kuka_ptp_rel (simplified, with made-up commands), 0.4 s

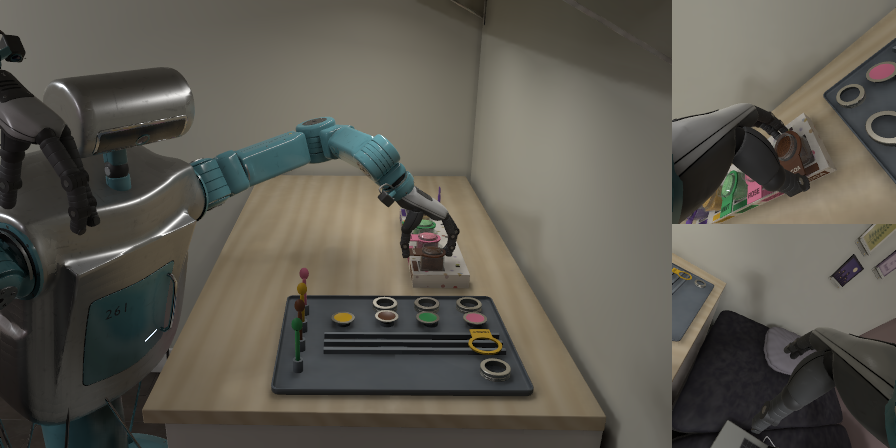R joints 169 59 -78 100 105 -115 45, 445 -314 360, 0 0 -100, 100 0 0, 96, tips 15 -12 123, 21 106 124, 4 106 125. L joints 142 71 -108 114 64 -89 78, 590 410 69, -2 4 -100, -79 -61 -1, 71, tips 16 -4 124, 24 -90 125, 6 -91 126. Torso joints 55. Base. Camera 984 -692 566, -45 82 -36, 88 48 0

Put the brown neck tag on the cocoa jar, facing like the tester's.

L: GRIP(77.0)
L: SET_thumb({thumb_x -0.1, thumb_y 7.2, thumb_z -0.1})
L: SET_index({index_x -0.2, index_y -5.7, index_z -0.3})
L: SET_middle({middle_x -0.1, middle_y -5.9, middle_z 0.1})
